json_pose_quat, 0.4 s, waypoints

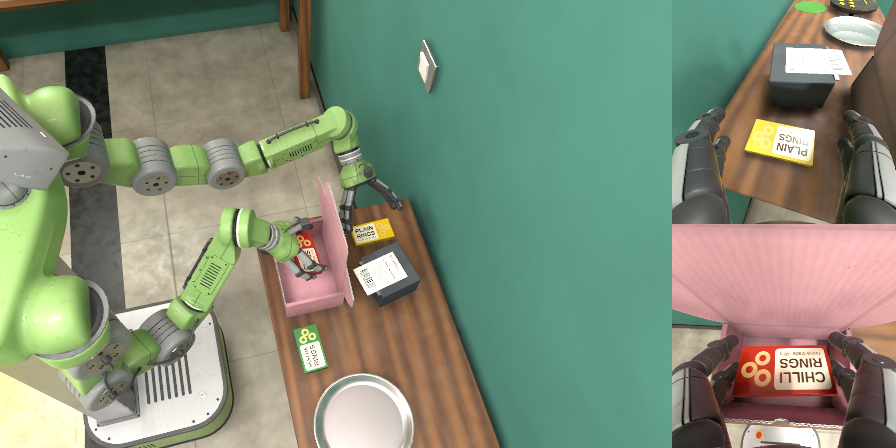R 530 -6 912, 62 4 -79, 7 -100 1, 100, tips 18 -58 147, 18 58 147, -18 60 146, -18 -60 146. L 715 76 862, 18 -78 -60, -97 -23 0, 126, tips 18 74 147, 18 -74 146, -18 -74 147, -18 74 147. Base. Camera 387 -564 2104, 16 45 -88, 97 -25 5
{"right": {"position": [0.530, -0.006, 0.912], "rotation": [0.009, -0.945, -0.033, -0.326], "gripper": 0.100, "thumb": [0.018, -0.058, 0.147], "index": [0.018, 0.058, 0.147], "middle": [-0.018, 0.060, 0.146], "ring": [-0.018, -0.060, 0.146]}, "left": {"position": [0.715, 0.076, 0.862], "rotation": [0.278, 0.702, -0.555, 0.349], "gripper": 0.126, "thumb": [0.018, 0.074, 0.147], "index": [0.018, -0.074, 0.146], "middle": [-0.018, -0.074, 0.147], "ring": [-0.018, 0.074, 0.147]}, "base": [0.000, 0.000, 0.000]}

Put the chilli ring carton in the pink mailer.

{"right": {"position": [0.532, -0.007, 0.886], "rotation": [0.009, -0.945, -0.034, -0.326], "middle": [-0.018, 0.042, 0.147], "ring": [-0.018, -0.042, 0.147]}, "left": {"position": [0.717, 0.073, 0.850], "gripper": 0.118, "thumb": [0.018, 0.065, 0.150], "index": [0.018, -0.062, 0.151], "middle": [-0.018, -0.061, 0.151], "ring": [-0.018, 0.062, 0.151]}}
